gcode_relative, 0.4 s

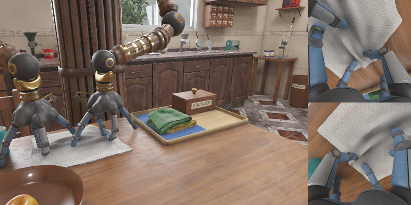R 422 -318 17, -1 3 -100, 99 17 0, 29, tips 0 -25 176, 121 0 175, 0 23 175, -120 0 175. L 426 -95 17, 0 -3 -100, -99 -17 0, 30, tips 0 26 176, 128 0 170, 0 -24 175, -129 0 171. Base. Camera 1169 -297 389, -83 46 -30, 48 87 0

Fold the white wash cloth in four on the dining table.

T1 G91 G1 X0.4 Y0.4 Z-1.1 A0.0 B0.0 C0.0 S36.1
T1 M100 (thumb) 0.0 -2.9 1.8
T1 M100 (index) 9.5 0.0 -5.2
T1 M100 (middle) 0.0 4.9 2.5
T1 M100 (ring) -9.3 0.0 -5.3
T2 G91 G1 X-0.7 Y-0.1 Z-0.7 A0.0 B0.0 C0.0 S30.5
T2 M100 (thumb) 0.0 0.2 1.3
T2 M100 (index) -6.5 0.0 3.3
T2 M100 (middle) 0.0 -0.9 1.6
T2 M100 (ring) 2.1 0.0 0.6
